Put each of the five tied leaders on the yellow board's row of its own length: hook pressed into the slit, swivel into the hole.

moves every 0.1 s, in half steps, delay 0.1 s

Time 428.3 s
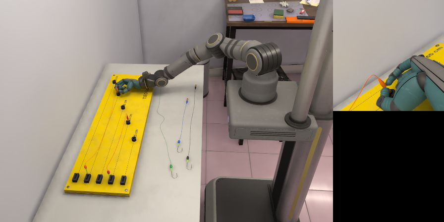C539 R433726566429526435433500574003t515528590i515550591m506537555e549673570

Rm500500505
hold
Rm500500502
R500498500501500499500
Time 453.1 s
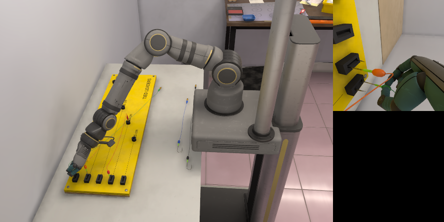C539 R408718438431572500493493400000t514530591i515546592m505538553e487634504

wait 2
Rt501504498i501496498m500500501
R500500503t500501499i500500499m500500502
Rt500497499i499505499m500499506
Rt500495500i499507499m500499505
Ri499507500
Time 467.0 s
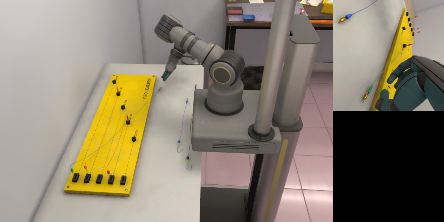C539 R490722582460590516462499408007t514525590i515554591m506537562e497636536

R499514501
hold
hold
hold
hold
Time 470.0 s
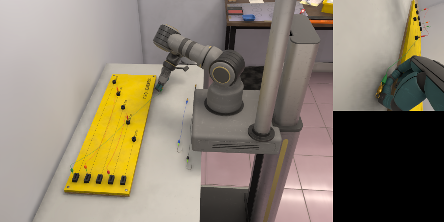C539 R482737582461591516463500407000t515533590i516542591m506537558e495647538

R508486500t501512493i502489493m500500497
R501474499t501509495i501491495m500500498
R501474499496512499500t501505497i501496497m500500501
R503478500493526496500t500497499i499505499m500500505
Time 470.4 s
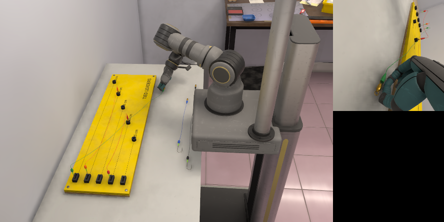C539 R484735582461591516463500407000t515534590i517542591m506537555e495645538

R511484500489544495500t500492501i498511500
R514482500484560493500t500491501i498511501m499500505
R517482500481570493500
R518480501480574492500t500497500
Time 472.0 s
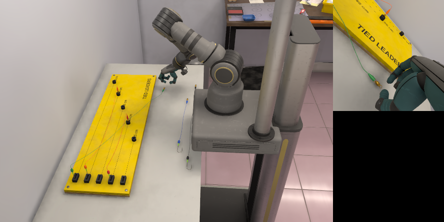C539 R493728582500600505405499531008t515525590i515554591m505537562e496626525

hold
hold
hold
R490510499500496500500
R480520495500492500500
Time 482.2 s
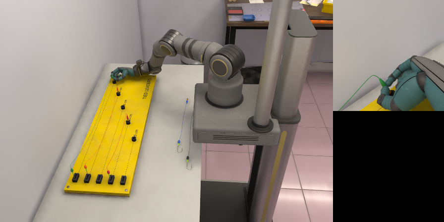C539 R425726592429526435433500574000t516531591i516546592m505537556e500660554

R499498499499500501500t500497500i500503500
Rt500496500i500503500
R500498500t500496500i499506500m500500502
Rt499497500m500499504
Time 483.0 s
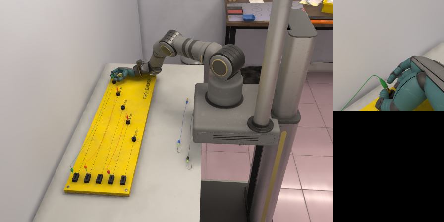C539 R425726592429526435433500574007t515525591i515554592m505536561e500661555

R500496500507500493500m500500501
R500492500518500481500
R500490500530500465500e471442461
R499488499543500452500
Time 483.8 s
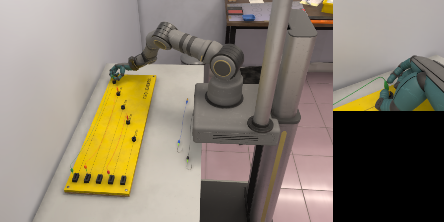C539 R425725592444566449432500574007t515525590i515554592m505536562e493646543

R499486499553500442500
R499488499546500450500
R497490500536500463500
hold
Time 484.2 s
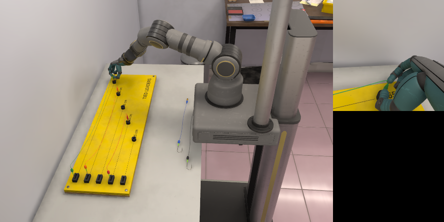C539 R426724592472592473432501574007t515525590i515554592m505536562e489639530

R497496500510500490500
hold
hold
hold
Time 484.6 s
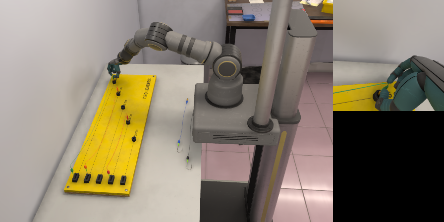C539 R426724593481596482433500574007t515525590i515554592m505536562e488639526

hold
hold
R500502500t500502500i501497500
Rt500504500i501495500
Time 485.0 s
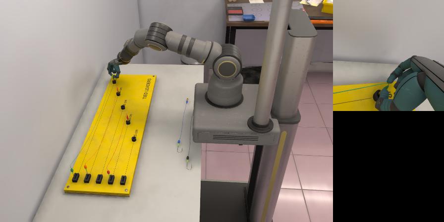C539 R426724593481597482432500574007t515525590i515554592m505536562e488639526

hold
Ri500495500
Ri500495500
Rt499502500i500495500
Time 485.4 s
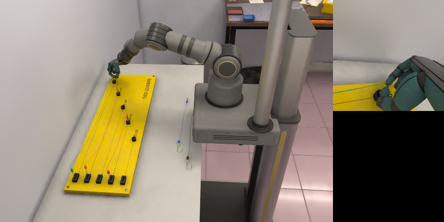C539 R425724593481597482432500574001t515529590i515548592m505536562e488639526

Rt500503500i501495499
Rt500501501i500498500
Rt501505497i501495496m500500499
Rt501511493i502489492m500500497
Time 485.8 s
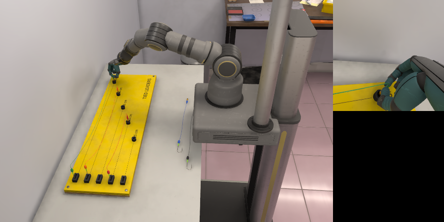C539 R426724593481597482432500574000t515530591i516545592m505536562e488639526

Rt502516490i503485489
R500506500m500500497
R500512500t503516490i503484488m500500497
R500516500
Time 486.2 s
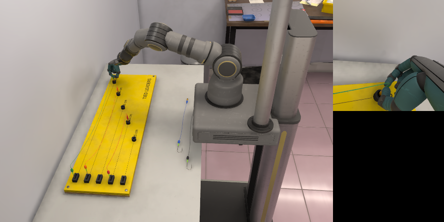C539 R425724593481597482432500574000t514530590i516545592m505537559e488639526

R500520500m500500497
R500524500
R501524499
R500522500t503517491i503484489m500500498
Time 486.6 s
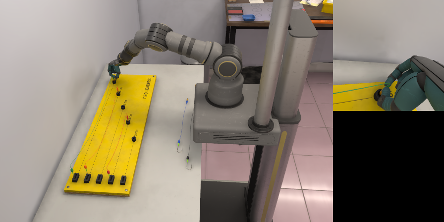C539 R425725593480596483432500574000t514530589i516545591m506537555e488640526

hold
hold
Ri503484490m500501499
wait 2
R500512500t501509496i501492495
R500504500t501500500i500499500m500499500
R499500499t499499500i499501500
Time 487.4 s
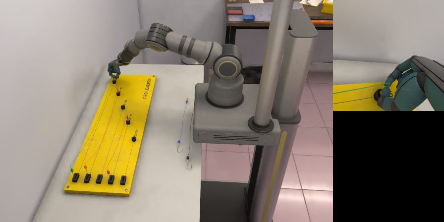C539 R426725593480597483433500574000t515530589i517545591m505538553e488640526

R499496499500500500500t499498500i498502500
R500486500t499497500i499503500
R506472503496500504500t500497500i500503500e504486499
R517448511485496516500t500497500i499507500m500500503e514472517
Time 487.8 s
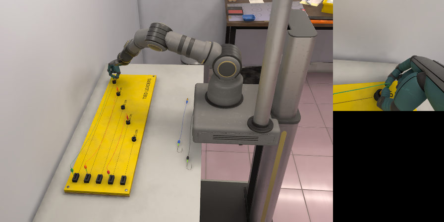C539 R425724593481597482433500574001t514528589i516546591m506537553e488639526

R530426521471492527500t501499501m500500505
R550416529458486540500i499505501m500500507
R561418531451484548500t500500501
R561432528453486546500m500500504
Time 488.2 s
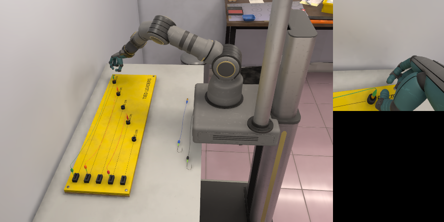C539 R429714595470590469430501571007t515526590i515553591m506536558e492633531

R551446522463488539500
R533466512476492525500
hold
hold
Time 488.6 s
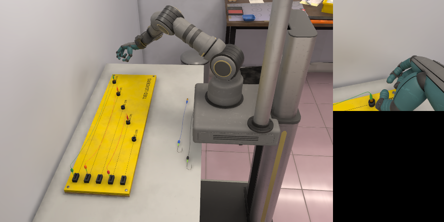C539 R438704598454572448425500566007t514525590i515554592m506536562e499631543

hold
hold
B498502500
B492508500
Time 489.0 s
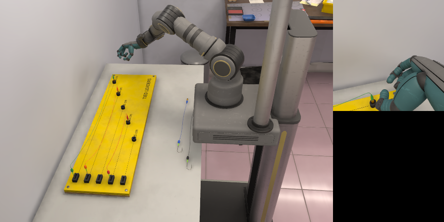C539 R438703598453570446424500565007t514525590i515554592m506536562e499631544

B484516500
B476524500
B469531500
B462537500
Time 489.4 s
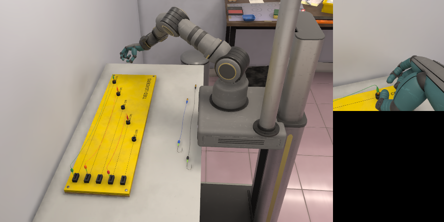C539 R444703592453570446424500565007t514525590i515554592m506536562e505631537

B458542500
B455545500
B454546500
B454545500
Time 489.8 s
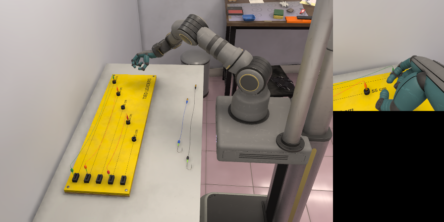C539 R460703572453570446424500565007t514525590i515554592m506536562e521631518

B456543500
B459540500
B464536500
B471529500
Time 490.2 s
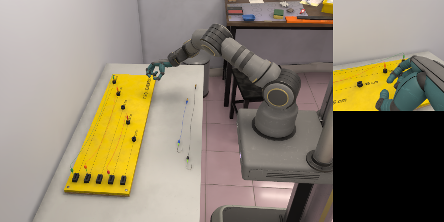C539 R478703551453570446424500565007t514525590i515554592m506536562e538631497

B479521500
B487513500
hold
hold
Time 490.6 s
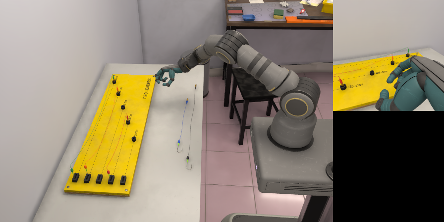C539 R487703540453570446424500565007t514525590i515554592m506536562e547631486

hold
hold
hold
hold
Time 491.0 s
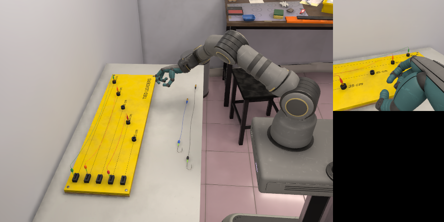C539 R486703541453570446424500565007t514525590i515554592m506536562e547631486

R500500497
R505506486500496500500
R512514467500490500500
R524526440500482500500
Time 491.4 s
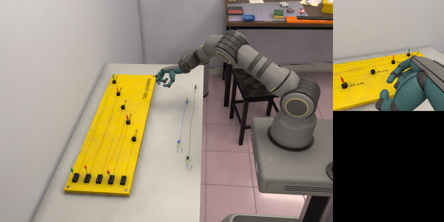C539 R487703539454570446424500565007t514525590i515554592m506536562e547631486

R532538414501474499500
R540546395501466499500
R546550383501462499500
R550550379501458499500
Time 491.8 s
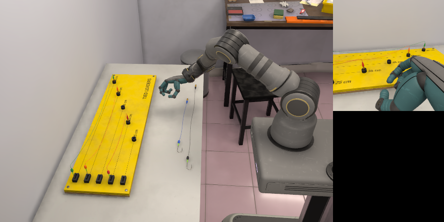C539 R493710525462571440415499552007t514525590i515554592m506536562e546629483

R551548377501454499500
R549548383501454499500e483508475
R545552393501458499500
R532560414501468499500
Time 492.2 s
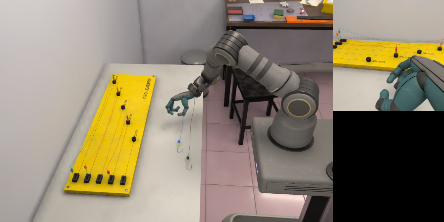C539 R502718504479572433404499530007t514525590i515554592m506536562e545628479

R521566437500478497500
R511562463499486499500
R504548482
R501530493500498500500
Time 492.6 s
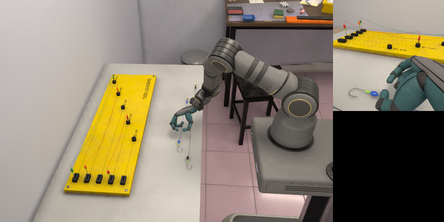C539 R505729494488572431401500517007t514525590i515554592m506536562e541633478

hold
hold
hold
hold
R494506489
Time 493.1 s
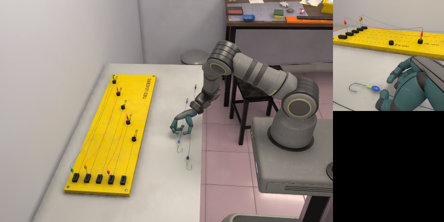C539 R506732493488572431401500517007t514525590i515554592m506536562e541636479

R487514476
R484522468
R485528469
R491526478
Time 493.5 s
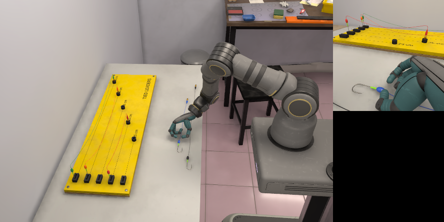C539 R504734490488572431401500517007t514525590i515554592m506536562e540637478

R496520487
hold
R499504499
hold
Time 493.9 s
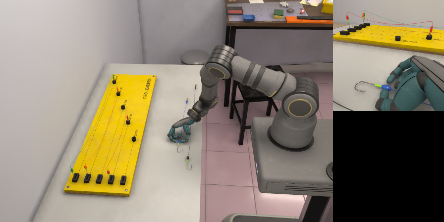C539 R503737488488572431401500517007t515525590i515554592m506536562e539639477

Ri499500500
hold
hold
Rt500504500i500495500
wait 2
Ri501495500
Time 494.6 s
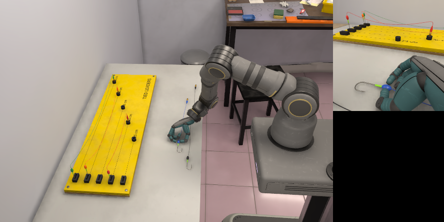C539 R503737488488572432401500517003t515528590i515550591m506536562e539639477

Rt500502500
Rt500498500i500499500
Rt500501498i500498498
Rt500505497i501495497m500500498
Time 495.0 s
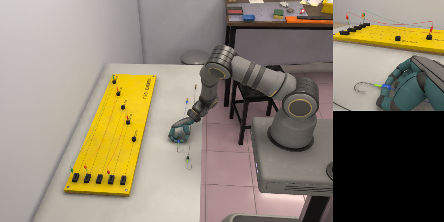C539 R503737488488572432401500517001t515529590i516548592m506536562e539639477

Rt500508496i501494496m500500497
Rt500504499i500497499
R500498500t500502500m500500497
R500496500
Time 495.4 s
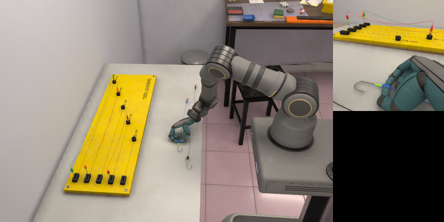C539 R503737487488572431401500517000t515530589i516547590m506536559e539639477

R500490500t500503499m500500497
R500484500
R500474500t500504499m500500498
R500464500m500501498
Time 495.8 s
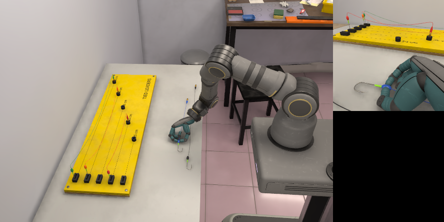C539 R503736487488572431401500517000t515529590i516547591m506537556e539638477

R499462499504498504500
R493468493509494511500
R484474482516486524500
R473474471525478538500e498490482
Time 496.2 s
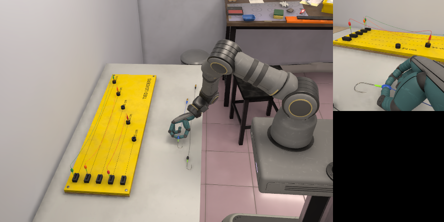C539 R502730487487573433401497516000t515530590i516547591m506537554e540633475

R464470463532470550500
R461466457538466559500
R460464456541464561500
R458462454542464563500t501504498i501496498
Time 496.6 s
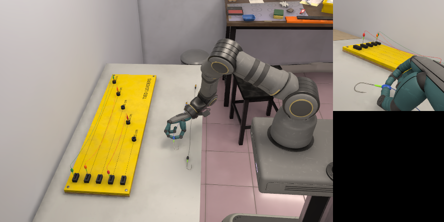C539 R497726482477579443404471498000t515530590i516547591m506538554e540631472

R458462454546464558500t501505498i501495498m500500499
R458462451553464554500t501506497i501494497
R459462453560466547500t501507497
R459464453564468543500t501508496i501493496e509466439
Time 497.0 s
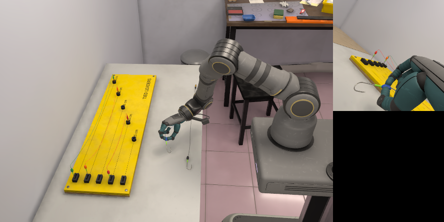C539 R489720474459582459423445467000t515530590i516546591m506538554e540629468

R459464453567470540500t501505498i501495498m500500499e513464435
R459464453569472538500t501503499i501497499e517462433
R457466447569472535500m499500500
R448468439567470534500m500500501
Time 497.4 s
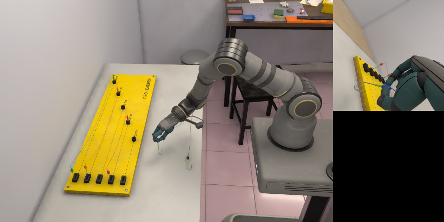C539 R482714467445582482446449433000t515530590i516546592m506538553e542623457

R433474422561468528500t500504498i500496498
R416480405556468526500
R405486394550468520500
R399492389547468517500t500505498i501495498
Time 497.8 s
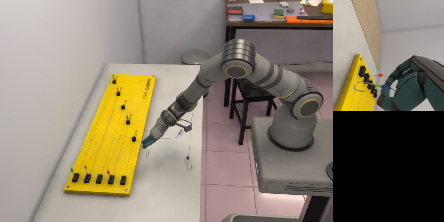C539 R471709455432573500468471410000t515530590i516546592m506537554e545619447

R409502399540470513500i501494497e490534444
R428514417531476511500t500507497i501493497m500500499
R454524444521484507500t501508496i502493496
R475528471t501509496i502492495
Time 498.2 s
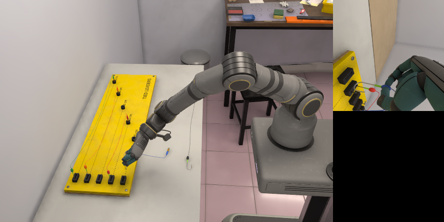C539 R455709438425566505487492401000t515530590i516546592m506537553e543624438

R490522490i502491495
R497514500t500507497i499493496
Rt500504498i497496498
Rm500500501
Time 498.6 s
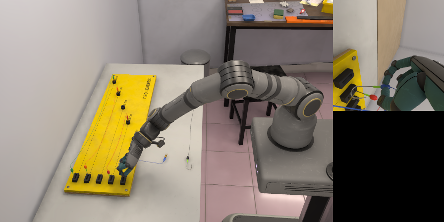C539 R451712434424565505490497401000t514530591i520545592m506537553e541628436

Rt501505498
hold
hold
hold
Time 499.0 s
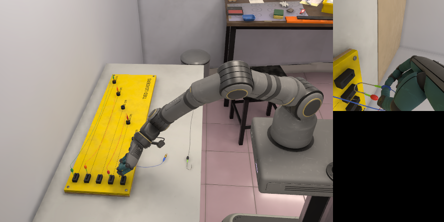C539 R451713434424565505490497401000t514530591i516546592m506537553e541629436

R500502500499498496500
R501504501496496490500
R503508503491494486500
R503510503491494483500
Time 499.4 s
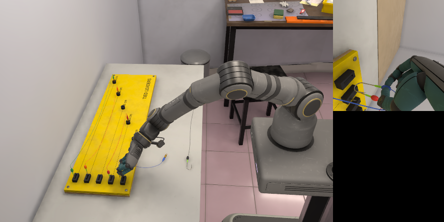C539 R452713434426567504491496400000t514530591i515546592m506537554e541629436

R503512503491494486500
R501510501
R501512501
R500512500
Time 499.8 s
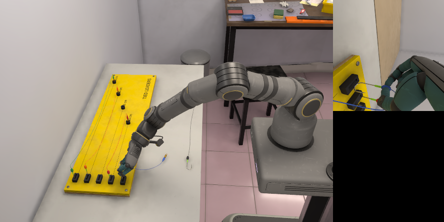C539 R452715434431572499494492401000t514530591i515546592m506537554e539631438

R500512503
R500512503
hold
hold
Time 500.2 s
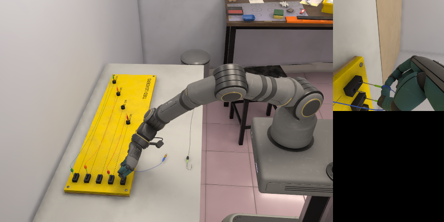C539 R452717434431573498494492401000t514530591i515546592m506537554e539633439

R500502500
hold
hold
hold
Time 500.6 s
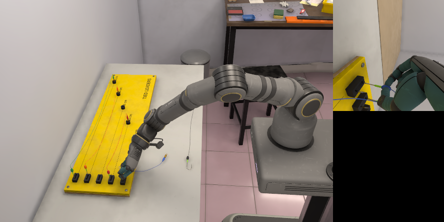C539 R452718434431573498494492401000t514530591i515546592m506537554e538633439

hold
Rt501504498i501496498
Rt500501499i500498499
Rt500499500i500501500
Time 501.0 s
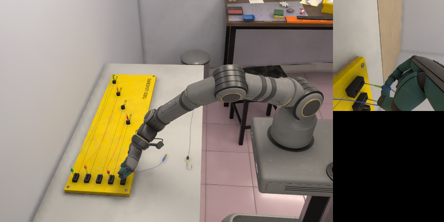C539 R452718434431573498494492401000t514530591i516546592m506537554e538633439

Rt500499500
Rt500498500i500502500
Rt500497500i500503500
Rt500495500i499506500m500500501
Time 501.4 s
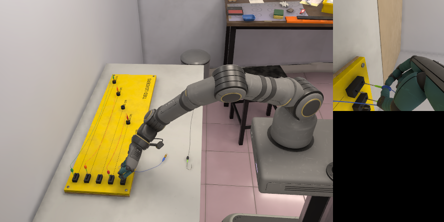C539 R452718434431573498494492401002t514528591i515548592m506537554e538633439

Rt500497500m500499504
Ri499504499m500499506
Rm500499506
Rm500500505
